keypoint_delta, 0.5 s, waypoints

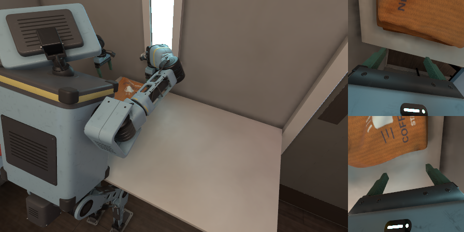R -106 703 1027, -8 100 4, 36 -1 93, 100. L -435 719 1143, 5 100 -3, -38 -1 -93, 102. Base. Camera 887, 4 70 71, 100 -5 0

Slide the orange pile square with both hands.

R498558506519499490515501492 L507554504495501507486500501 B500500500
